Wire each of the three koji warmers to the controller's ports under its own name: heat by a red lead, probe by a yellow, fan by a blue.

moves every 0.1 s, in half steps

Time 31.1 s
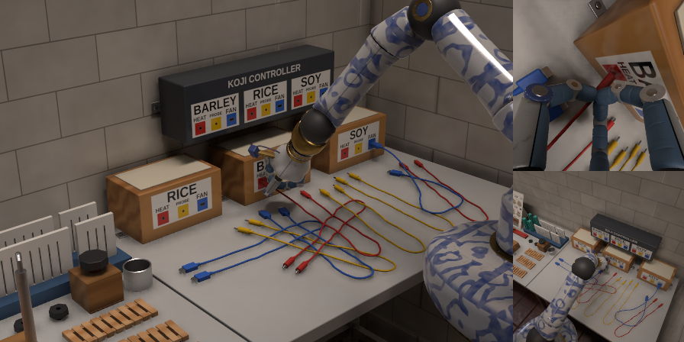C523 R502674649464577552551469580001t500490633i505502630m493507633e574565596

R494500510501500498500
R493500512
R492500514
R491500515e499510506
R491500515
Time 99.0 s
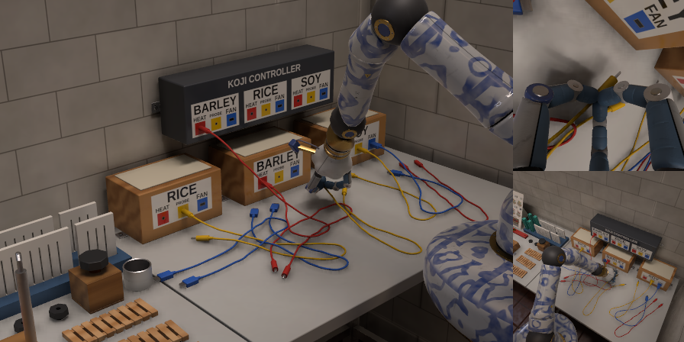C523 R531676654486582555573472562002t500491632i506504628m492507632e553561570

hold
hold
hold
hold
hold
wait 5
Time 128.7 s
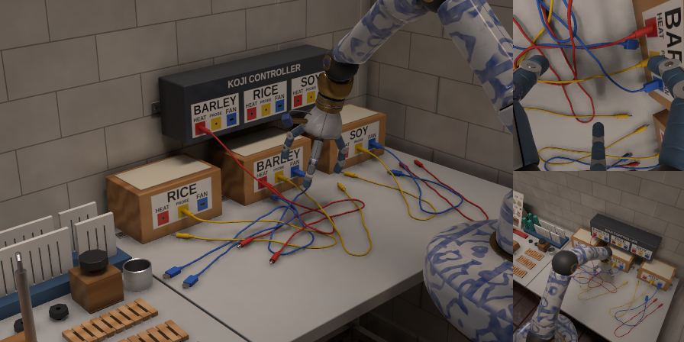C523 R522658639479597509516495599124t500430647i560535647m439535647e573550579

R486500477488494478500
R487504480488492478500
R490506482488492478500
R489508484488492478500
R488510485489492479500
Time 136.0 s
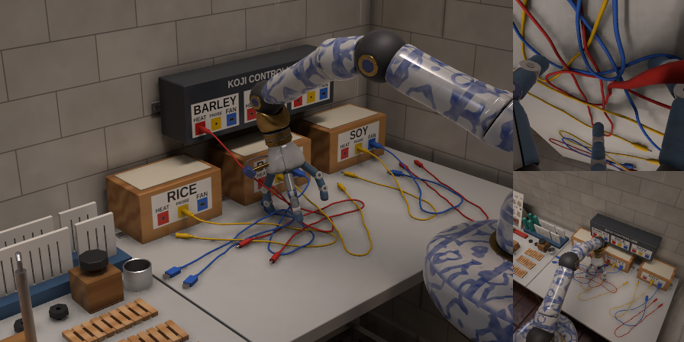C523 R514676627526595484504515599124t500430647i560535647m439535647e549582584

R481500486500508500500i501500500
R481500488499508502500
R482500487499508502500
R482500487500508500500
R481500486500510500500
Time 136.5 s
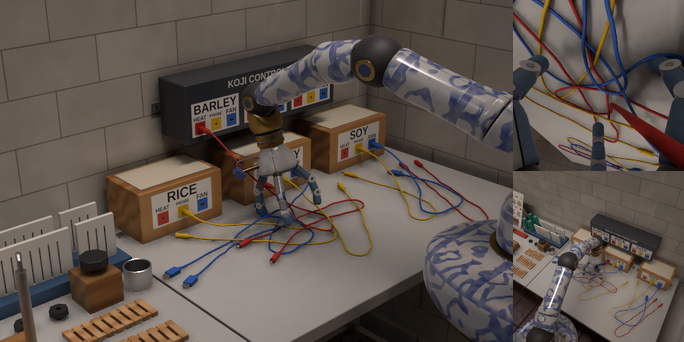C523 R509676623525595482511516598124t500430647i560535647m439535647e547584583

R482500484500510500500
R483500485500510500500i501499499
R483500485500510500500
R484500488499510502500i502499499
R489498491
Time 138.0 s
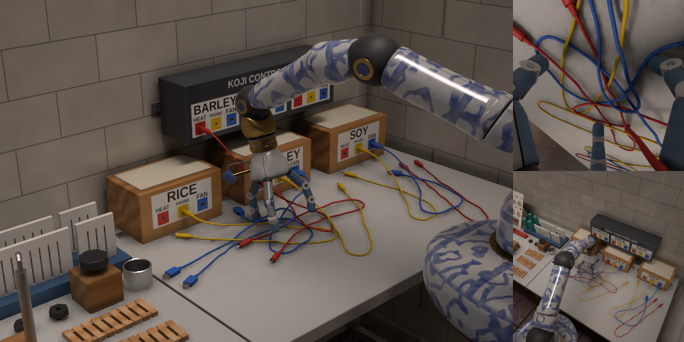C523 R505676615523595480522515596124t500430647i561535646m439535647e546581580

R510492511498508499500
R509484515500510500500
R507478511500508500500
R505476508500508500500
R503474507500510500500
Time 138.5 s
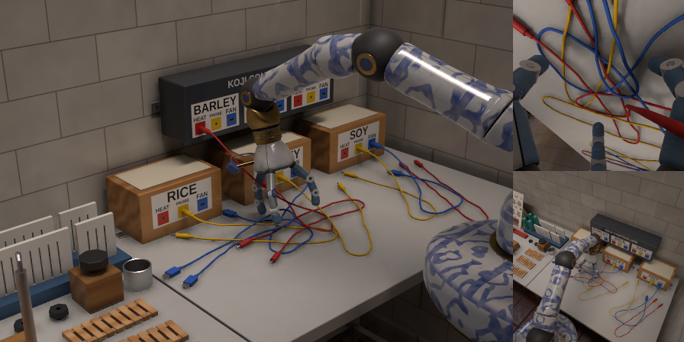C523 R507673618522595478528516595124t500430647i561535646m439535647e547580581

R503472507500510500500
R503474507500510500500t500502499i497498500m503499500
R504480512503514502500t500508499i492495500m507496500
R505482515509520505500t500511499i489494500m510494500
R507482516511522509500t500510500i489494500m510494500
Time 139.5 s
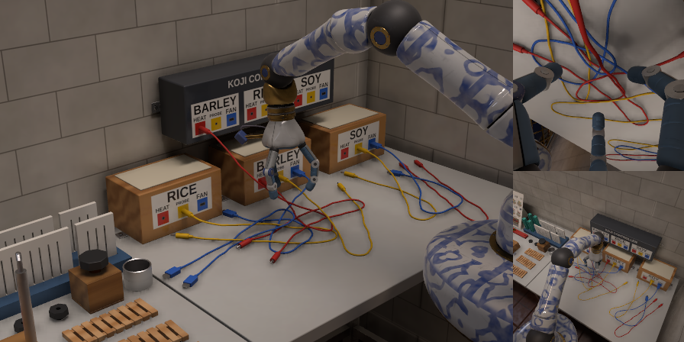C523 R509663625507599486557508582079t500446646i538522645m461523646e553567578

R499494513513522506500t500509500i489493487m510494488
R499496513513522506500t500511496i490494491m510494490
R498498511513520506500t500512492i490494495m510494493
R496500510514520504500t500512489i491495499m510495497
R496502510515522502500t500512490i490495500m508496499
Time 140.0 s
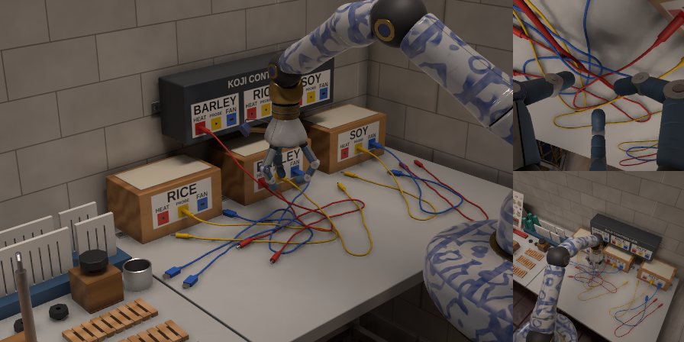C523 R508662629500600498572501570044t500463639i523513633m476514633e554563574

R495502509515522502500t500510493i495497499
R495502509515520502500t500507497i496498500m505497500
R495504509515520502500t500505499m504497500
R493506507513520501500t500505500i498499500
R493506507514522500500t500505500
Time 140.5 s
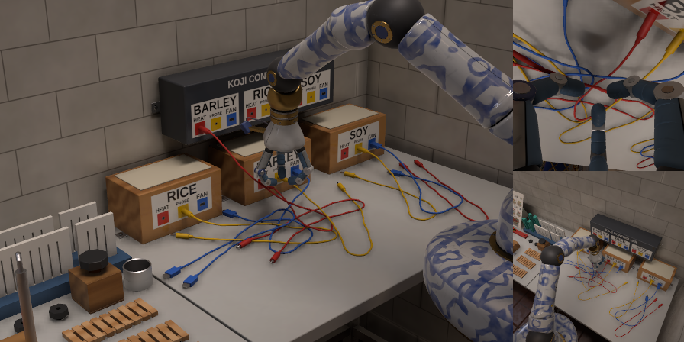C523 R507663631499599511584495554026t500475633i516510633m484509633e551562569

R493506507514522500500t500506500
R493506507516520501500t500503500
R493506507515520498500t500503498i494497497m506497497
R494506506515520498500t500502500i500500499m500500499
R494506506515522498500i501500500m499501500
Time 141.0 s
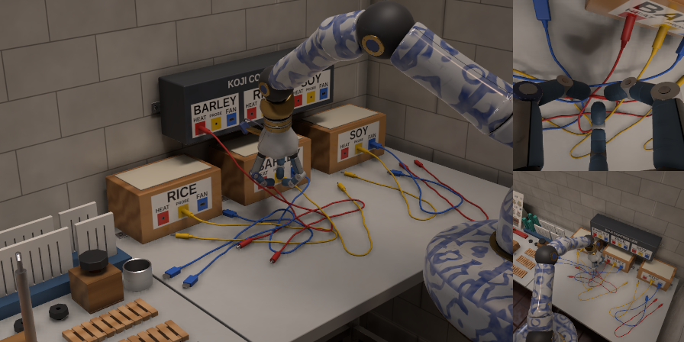C523 R505665634504597524593488535017t500481632i513508631m487507631e546565562

R494506506515520498500
R491506506513516498500
R494504506509514496500
hold
R500502500503502499500
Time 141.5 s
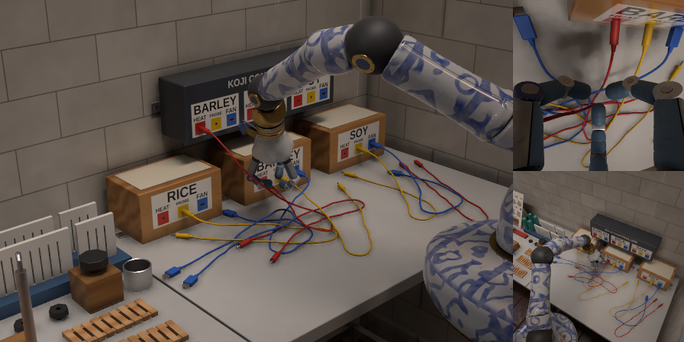C523 R504666636510594532596483521020t500482633i515509632m484509632e541570558

hold
hold
R507486497500490500500
R514474492503478499500
R519464484506464499500
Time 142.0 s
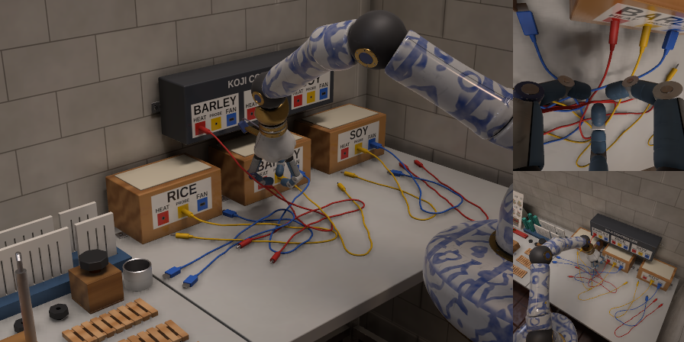C523 R505663635507594534595483528020t500482633i516509632m484509632e543566556

R519464474508454498500
R514474459510448499500
R508490446513448501500
R501504434515450502500
R495514429515452502500
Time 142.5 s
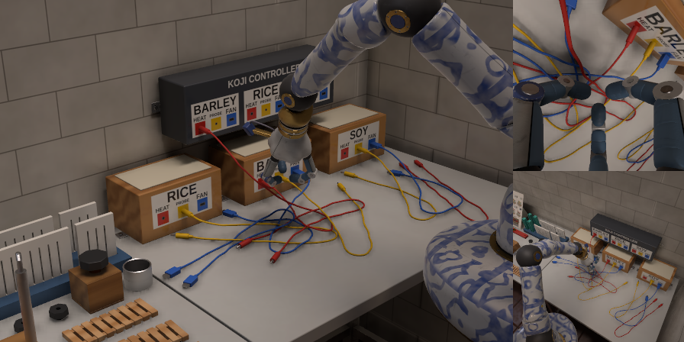C523 R507659624489589543574478564020t500482633i516509632m484509632e553552547

R485524432514450504500
R472536443513452506500
R452550468509462505500
R434558497505474503500
R429554531501488503500
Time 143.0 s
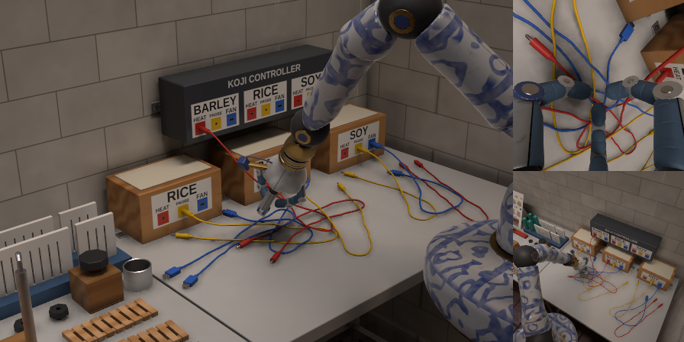C523 R499668612470584545548473583020t500482633i516509632m484509632e551554546

R432542557499496502500
R439526575
R447516582499504502500
R460510569499506502500
R472506549
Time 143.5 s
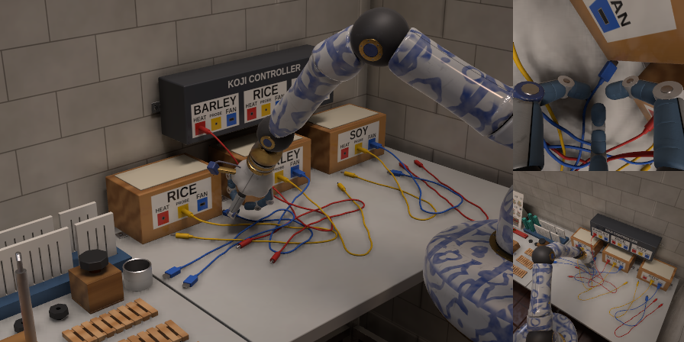C523 R482677629469584544546473584020t500482633i516509632m484509632e543568560

R486500527
R497498512
hold
hold
R500500500t500498500i502501500m498501500
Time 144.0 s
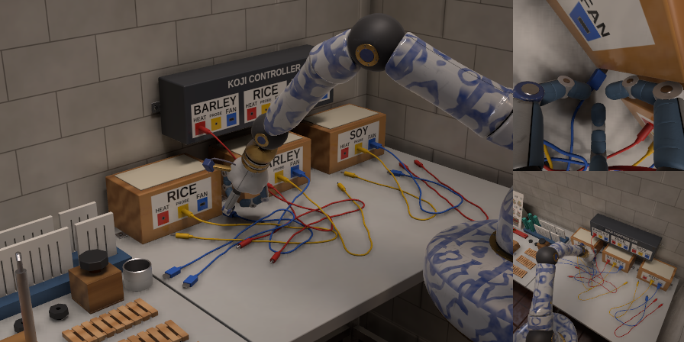C523 R480677633469584544547473584020t500482633i516509632m484509632e543570563

R499504502500498500500
R498506503500496500500
R499508506500494500500i501501500
R499508506500494500500
R499510506500492500500
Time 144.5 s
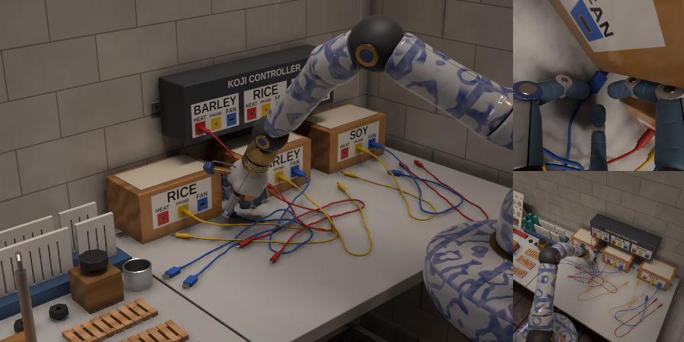C523 R479679634468584543544473586024t500480633i517510632m482510632e543571565

R497508505498492499500
R497508505498494499500
R500508504500496500500
R500510504500496500500
R498510503500496500500
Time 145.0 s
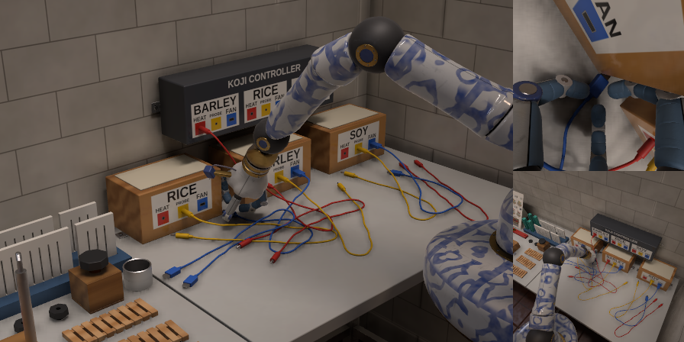C523 R479681635466585541539473588025t500480633i518510632m482510632e544573569

R498510503
R499510502
R500508500
R500508500
R500506500
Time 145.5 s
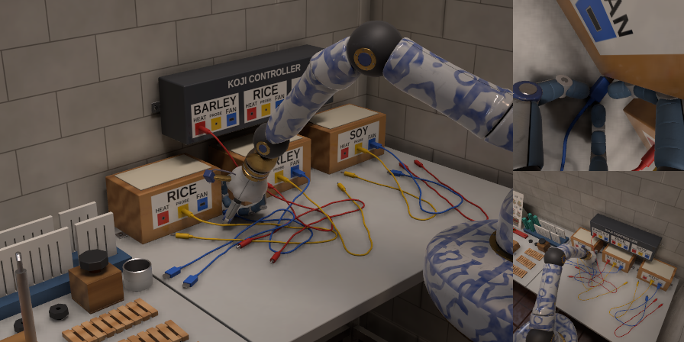C523 R478684635465585541538473588025t500480632i518510632m482510632e544575570

R500506500
R500500500
hold
hold
hold
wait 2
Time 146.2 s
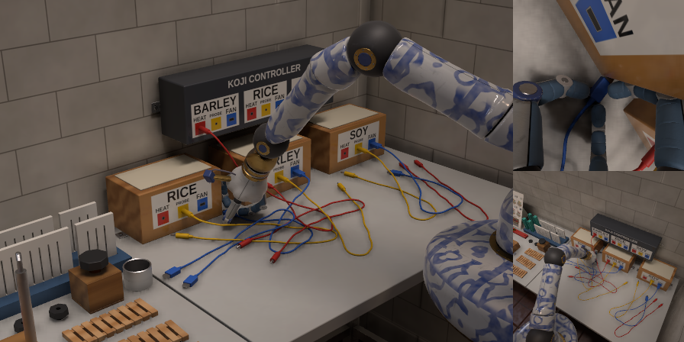C523 R478684635465585541538473588024t500480632i518510632m482510632e544575570

R504502500500492500500t500501500i499500500m501500500
R506504501498486499500t500503499i496498498m503498498
R506506501498484499500t500505498i494496497m506496497
R505510503500484500500t500503499i496497498m504497498
R505512503500484500500t500503499i496497498m504497498
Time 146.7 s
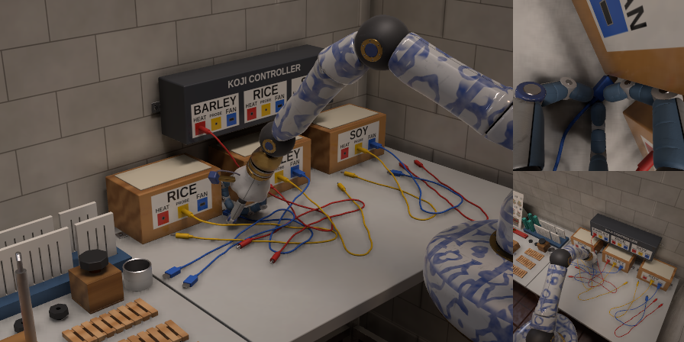C523 R479684635461585536527474593014t500485630i513507630m487508630e548574576

R506512506500484500500t500502500i496498499m504498499
R504512505t500502500
Rt500502500i497499499m503498499
Rt500503500m503497499
Ri498499500
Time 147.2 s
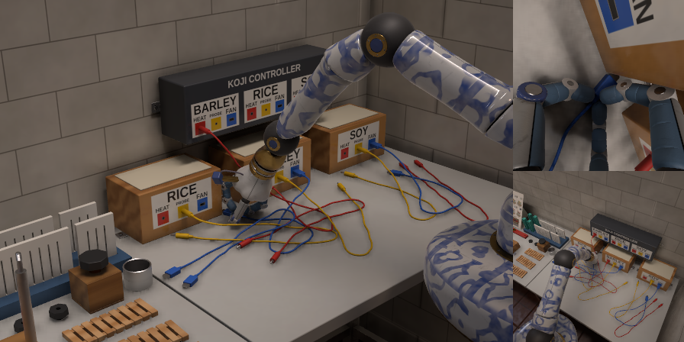C523 R480684635459585533522474594009t500486630i509505629m489508630e551573581

hold
hold
R500510504503498499500t500504499i498499499m504495497
R499508506t500506497i496498497m507493495
R500504504
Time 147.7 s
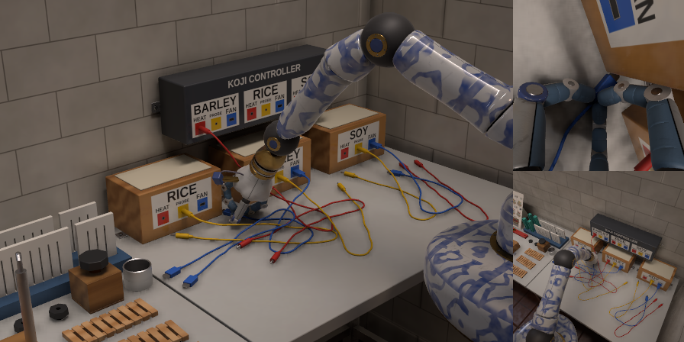C523 R480685635459585533522474594003t500489630i506504628m491506630e551573581

R501498503502498501500t500507497i496497497m509492494
R506486494t500505498m507496496
R509474489t500504499i498499500m506496497
R511464486i499499501m505497498
R511464486i498499500m505497497
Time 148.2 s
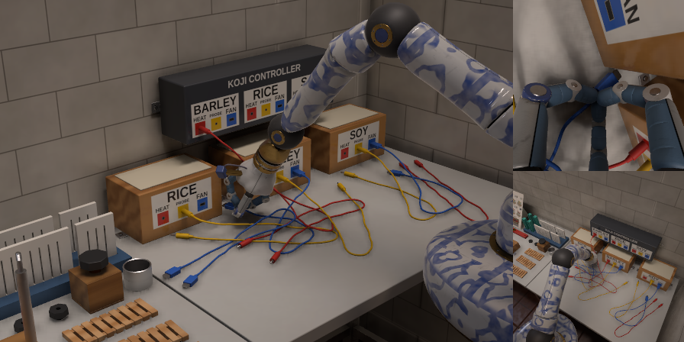C523 R482679633458584534521473594002t500490631i506503629m492505631e553569579

R508476491t500504498m505496496
Rt500505498i497498499m506496496
hold
hold
R511494483t500506496i496497497m507495494
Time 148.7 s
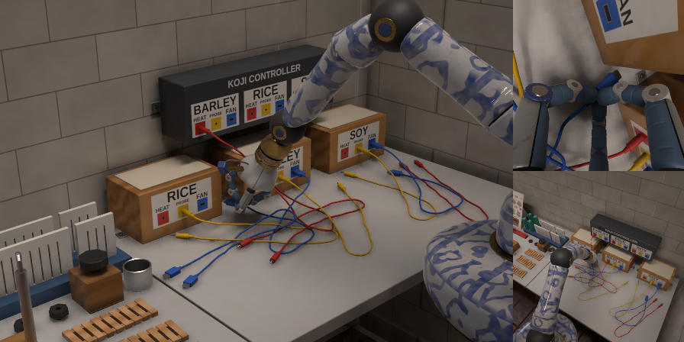C523 R482677632458585533521473594001t500491632i506503629m492506632e554566578

R525488464500502500500t500507496i495497497m508494494
R539476442499504502500
R545464431499504502500
R539440444500506504500t500507495i494496496m510493493
R528416463499508506500t500509494i492495494m511493491
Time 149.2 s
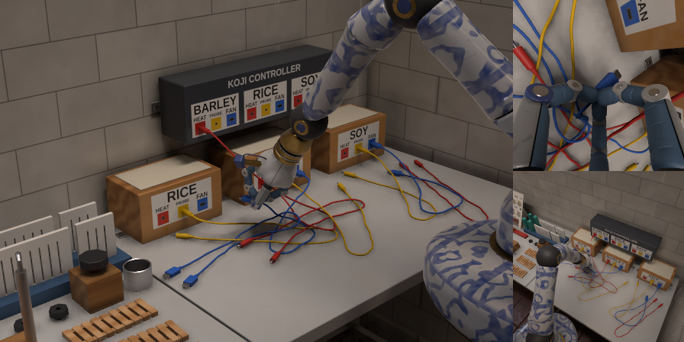C523 R491669619457583535524474593001t500491632i505503630m492506632e558553566

R517402484499510506500t500510493i491494493m512492490
R507398500499510506500i490494493m513491489
R503400518500510507500t500510493
R500408538500512507500
R497426562500512507500
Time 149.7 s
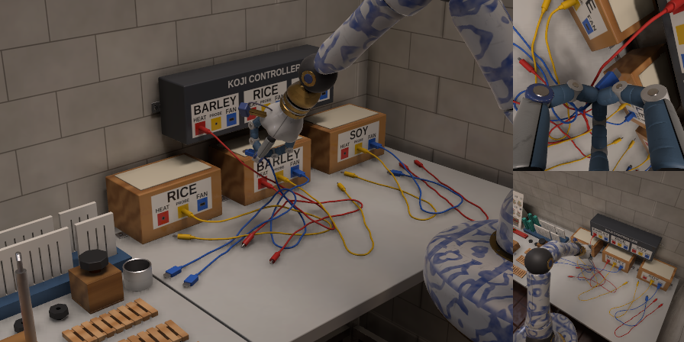C523 R494641622455580539536476590001t500491633i505503630m492506633e571541558

R492446582500510507500
R483464595501508506500
R475480593501506506500
R473494570500504504500
R477500549501504503500
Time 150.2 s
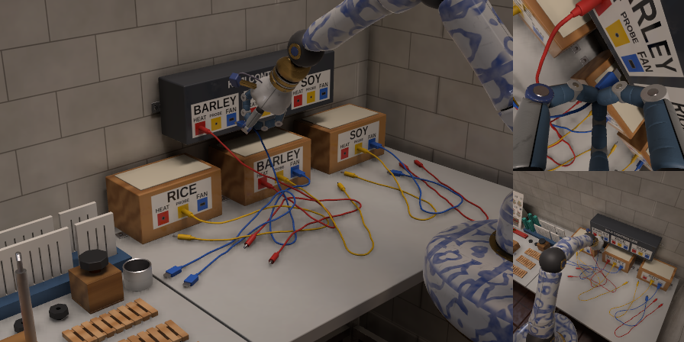C523 R488635644454579541542478588000t500491633i505503630m492506633e570546569

R487502525
hold
hold
hold
hold
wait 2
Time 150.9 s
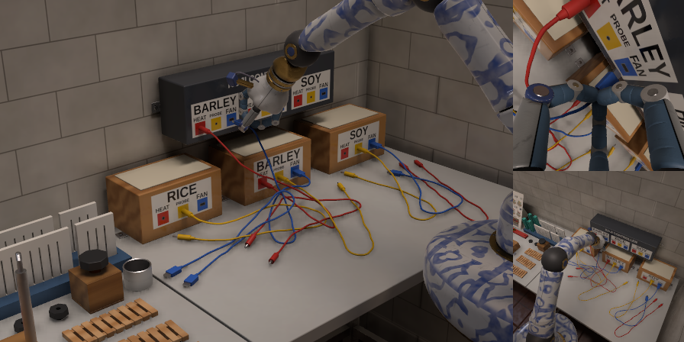C523 R487635646454578542543478587000t500491633i505503630m492506633e568548571

hold
hold
hold
hold
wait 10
R497500505501506498500
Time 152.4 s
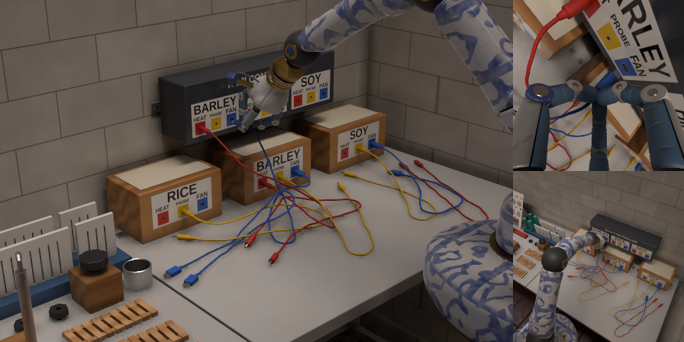C523 R487635646454578542543478587000t500491633i505503630m492506633e568548571

R492498509504512498500
R489498510
R491498511
R493498512
R492500509
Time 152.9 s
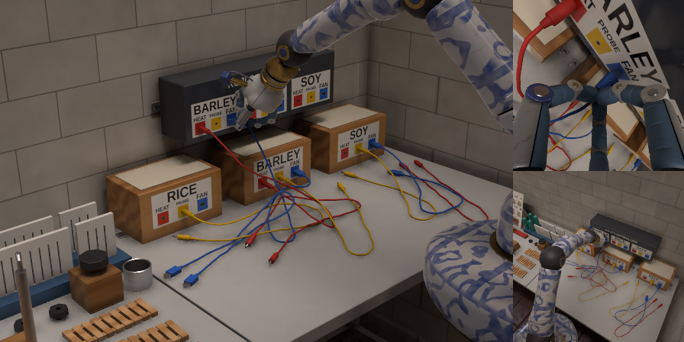C523 R485635649457578546548476585000t500491633i505503630m492506633e564550570

hold
hold
hold
hold
R497500505505500503500
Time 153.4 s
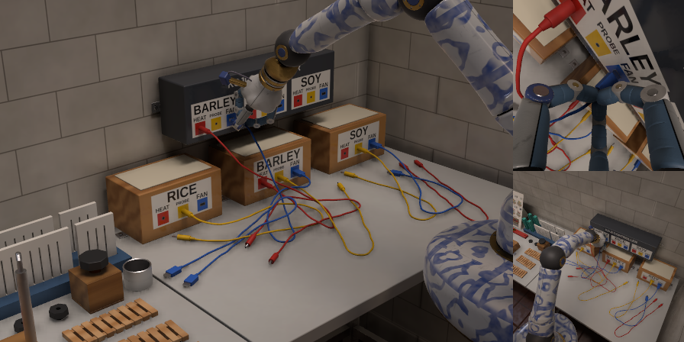C523 R484635649457578546548476585000t500491633i505503630m492506633e564551570

R497500508512500507500
R496500507514500511500
R496500507516500512500
R495500509514500511500t500511492i490494492m514491488
R491500511
